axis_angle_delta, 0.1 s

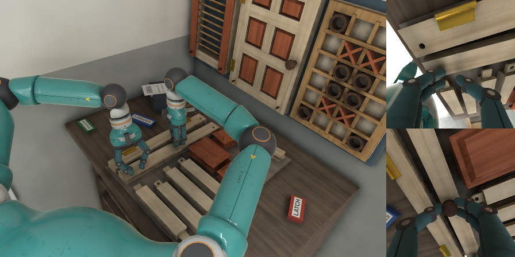R 554 -50 67, 0 -1 -100, -81 -59 1, 21, tips 0 -23 145, 12 14 146, -12 17 146. L 405 36 58, -17 -27 -95, 61 -78 11, 18, tips 0 18 146, 12 -17 147, -12 -17 147. Base. Camera -155 -243 742, 75 14 -65, 24 -97 6

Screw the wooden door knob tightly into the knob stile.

right position: 0.1 0.1 0.0; rotation: 0.00 0.00 -1.00 27.8; gripper: 0.6; thumb: 0.0 2.2 -0.9; index: 0.0 -1.7 -0.7; middle: 0.0 -1.8 -0.7
left position: 0.1 0.0 -0.4; rotation: -0.97 0.06 -0.22 0.3; gripper: 1.9; thumb: 0.0 0.0 0.0; index: 0.0 -0.2 0.1; middle: 0.0 0.0 0.0
base: 0.0 0.0 0.0
